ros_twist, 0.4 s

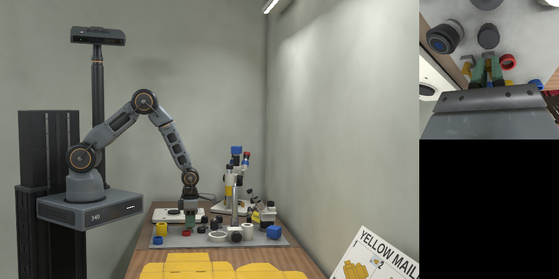R 378 253 843, 0 0 -100, 63 -77 0, 13. Base. Camera 1277 -910 1306, -57 82 -9, 82 57 1

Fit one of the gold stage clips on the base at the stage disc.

twist: {linear: {x: -0.001, y: 0.002, z: 0.050}, angular: {x: 0.00, y: 0.00, z: 0.00}}
gripper: {position: 0.000}
cmd_vel: {linear: {x: 0.000, y: 0.000}, angular: {z: 0.000}}
